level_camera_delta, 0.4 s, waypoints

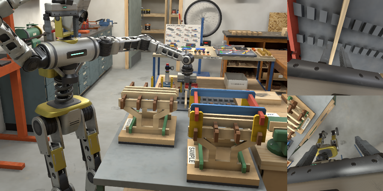R -308 170 1207, 0 100 0, -66 0 -75, 110. L 262 589 1778, 0 100 0, 99 0 -14, 25. Base. Camera 661, 0 32 95, 100 -1 0

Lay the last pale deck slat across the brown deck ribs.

R500500500 L503531528 B500500500
